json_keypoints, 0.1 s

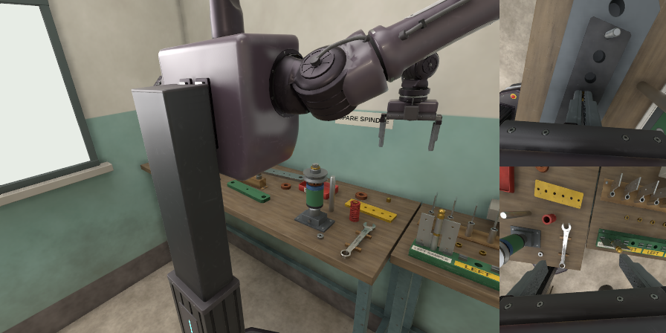R 434 -277 318, 0 0 -100, 26 -97 0, 110. L 333 690 56, 1 1 -100, 96 27 1, 3. Base. Camera -353 -460 561, 64 67 -37, 70 -71 -8
{"right": {"points": [434.6, -277.6, 437.6, 417.7, -214.3, 317.9, 451.0, -339.9, 317.3]}, "left": {"points": [331.8, 688.0, 176.2, 343.7, 692.6, 56.3, 321.5, 686.4, 56.1]}, "base": [0.0, 0.0, 0.000]}

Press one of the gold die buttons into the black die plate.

{"right": {"points": [436.1, -275.4, 438.0, 419.1, -212.4, 318.1, 452.4, -338.1, 317.9]}, "left": {"points": [332.2, 685.7, 159.9, 345.2, 690.7, 39.9, 319.6, 683.6, 39.8]}, "base": [0.0, 0.1, 0.000]}
